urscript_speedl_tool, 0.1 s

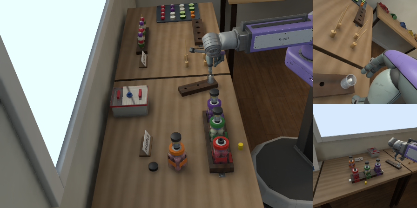R 180 948 1382, 0 100 -1, 29 1 96, 48, tips 15 16 122, 23 78 123, 6 79 123, -8 31 78, -18 32 70. Base. Camera 1071, -5 64 77, 100 9 0

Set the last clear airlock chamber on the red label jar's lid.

speedl(in_tool([0.023, 0.063, 0.090, -0.02, 0.00, 0.20]), a=5)
rq_move(123)
set_thumb([0.000, 0.000, 0.000])
set_index([0.000, 0.000, 0.000])
set_middle([0.000, 0.000, 0.000])
set_ring([0.000, 0.000, 0.000])
set_little([0.000, 0.000, 0.000])
set_base([0.000, 0.000, 0.00])
